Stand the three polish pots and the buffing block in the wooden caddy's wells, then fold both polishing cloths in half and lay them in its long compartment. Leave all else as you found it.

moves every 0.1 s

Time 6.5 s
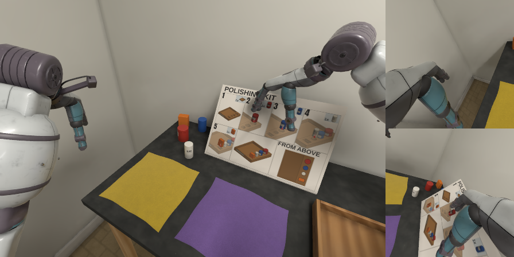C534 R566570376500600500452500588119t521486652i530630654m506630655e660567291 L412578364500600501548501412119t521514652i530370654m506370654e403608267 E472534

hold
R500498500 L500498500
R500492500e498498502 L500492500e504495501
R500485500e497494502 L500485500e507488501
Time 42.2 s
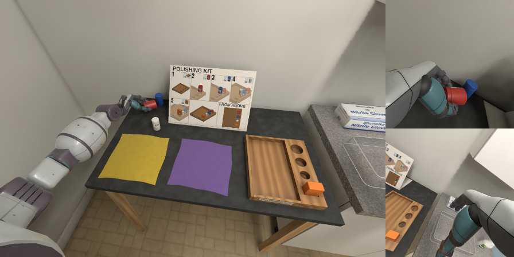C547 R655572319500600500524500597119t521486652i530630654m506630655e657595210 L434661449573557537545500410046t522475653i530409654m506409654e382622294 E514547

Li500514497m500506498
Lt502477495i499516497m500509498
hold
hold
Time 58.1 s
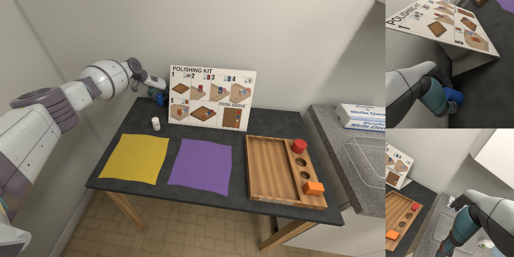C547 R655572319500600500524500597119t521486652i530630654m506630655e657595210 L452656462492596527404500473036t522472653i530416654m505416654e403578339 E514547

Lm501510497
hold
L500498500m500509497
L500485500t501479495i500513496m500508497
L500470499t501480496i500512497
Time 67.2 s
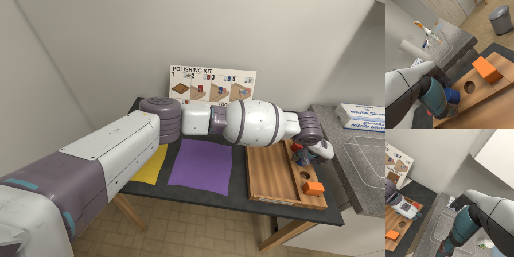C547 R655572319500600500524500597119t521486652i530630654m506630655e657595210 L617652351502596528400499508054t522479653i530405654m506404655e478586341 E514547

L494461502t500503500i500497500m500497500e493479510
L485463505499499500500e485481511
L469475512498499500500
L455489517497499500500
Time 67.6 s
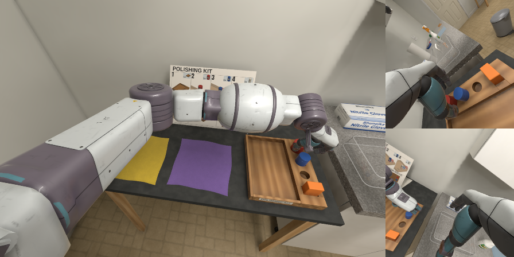C547 R655572319500600500524500597119t521486652i530630654m506630655e657595211 L610636353502596528400500507060t522482653i530402654m506402655e470578346 E514547

L448498520497499500500
L447499521497499501500e450496506
L448500520497499501500e451494504
L448500519497499500500e451495501
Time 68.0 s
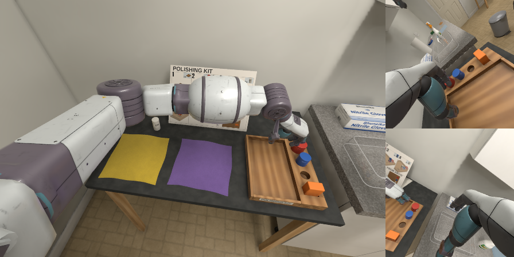C547 R655572319500600500524500597119t521486652i530630654m506630655e658595210 L591635360501597525400500506060t522482653i530402654m506401655e449577348 E514547

L448501519496499500500e451497499
L447500520496499501500e453495497
L447501521497499501500e454495495
L448499521497499500500e455494493
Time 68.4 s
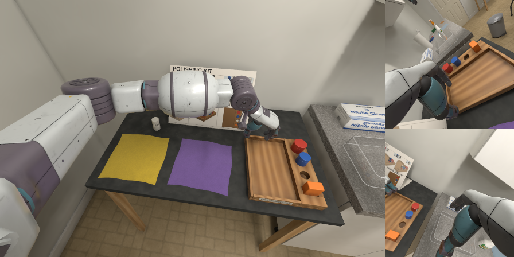C547 R655572319500600500524500597119t521486652i530630654m506630655e657595210 L565635370501598520400500504060t522482653i530402654m506401655e427575347 E514547

L448501520497498501500e456495492
L448500519497498501500e458494491
L448500519497499501500e459494489
L448499520497499500500e461494487
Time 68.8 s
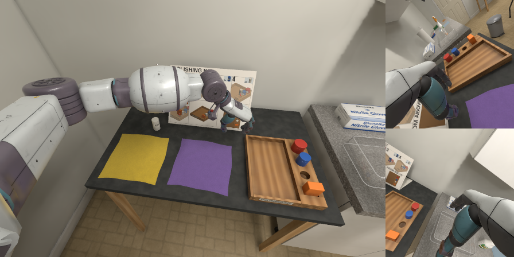C547 R655572318500600500524500597119t521486652i530630654m506630655e657595210 L543635378500599516400500502060t522482653i530402654m506401655e408573343 E514547

L448500520497499500500e463494486
L448500520497499500500e465495486
L448500520497499501500e467495485
L448500519497498501500e470495485
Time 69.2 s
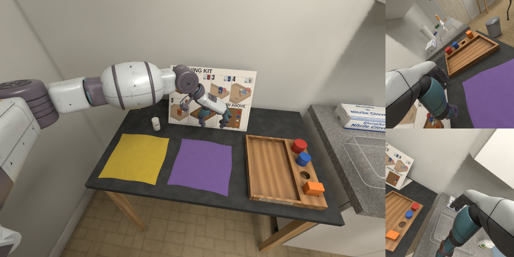C547 R655572318500600500524500597119t521486652i530630654m506630655e657595210 L520635386501599512400500501060t522482653i530402654m506401655e392571336 E514547

L449499520497498500500e472494485
L448500520497499500500e474495485
L448500520497499501500e476496485
L448499519497499501500e478496486
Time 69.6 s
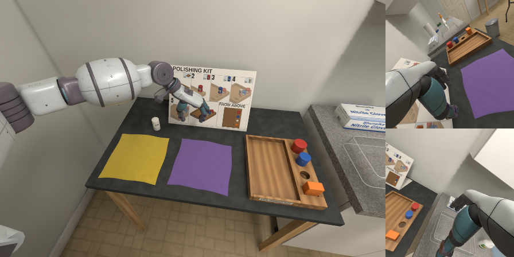C547 R655572319500600500524500597119t521486652i530630654m506630655e657595210 L498635395500600508400500499060t522482653i530402654m506401655e380569329 E514547

L448500519497499501500e480496487
L448500520497499500500e482496487
L449499520497498500500e485495488
L448500519e487496490
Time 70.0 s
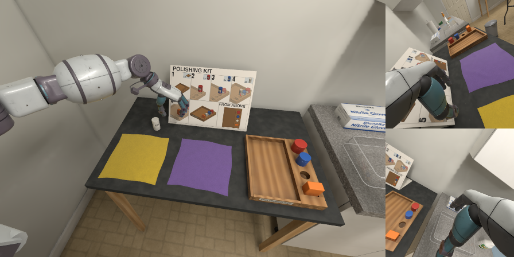C547 R655572319500600500524500597119t521486652i530630654m506630655e657595210 L475634403501600504400501497060t522482653i530402654m506401655e372567324 E514547

L450504518498499501500e490498492
L453507517497499501500e493500494
L468510513e497502497
L482515507e500504499
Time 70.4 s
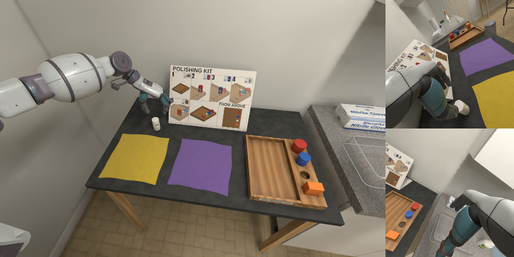C547 R655572319500600500524500597119t521486652i530630654m506630655e658595210 L456637410500600501400500496060t522482653i530402654m506401655e369567321 E514547

L493512503
L497505502
hold
L500502500
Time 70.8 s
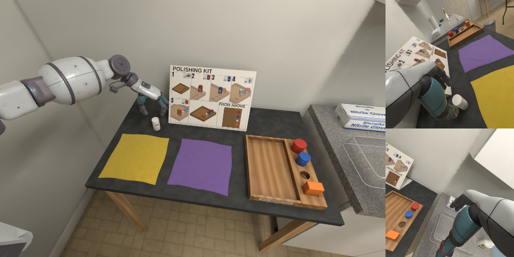C547 R655572319500600500524500597119t521486652i530630654m506630655e657595210 L454640411500600501400500496060t522482653i530402654m506401655e369568321 E514547

L500501500
hold
hold
hold
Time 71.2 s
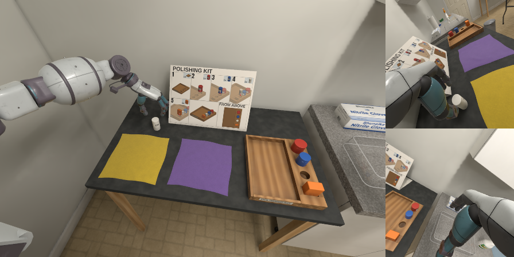C547 R655572319500600500524500597119t521486652i530630654m506630655e657595210 L454641411500600501400500496060t522482653i530402654m506401655e369568321 E514547

L500510498499499500500
L500521497
L500526497
L500523499t500497500i500502500m500502499
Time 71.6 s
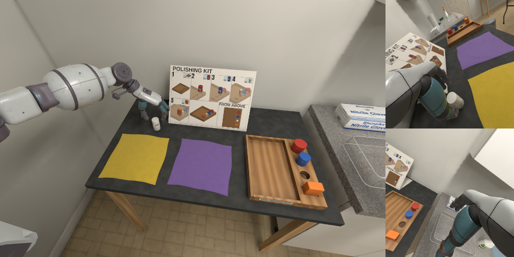C547 R655572319500600500524500597119t521486652i530630654m506630655e657595210 L454649410500600500400500495060t522482653i530402654m506402655e370571320 E514547

L500521499t500494500i500505500m500506499
L500519499m500505500
L500511500t499496500i500505500m500504500
L500503500t499497500i500504500m500504500
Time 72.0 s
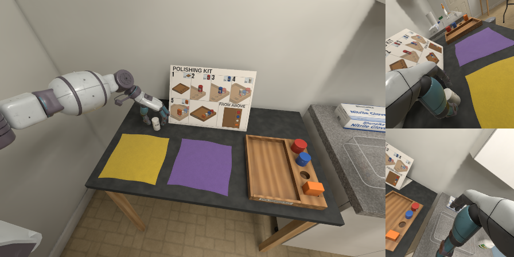C547 R655572319500600500524500597119t521486652i530630654m506630655e657595210 L454655410500600500400500495048t521476653i530408654m506407654e371575320 E514547

Lt500496500m500501500
Lt500501500i500501500
Lt500498500i500503500m500503500
Lt500495500i500506500m500507500
Lt500491500i500509500m500510500
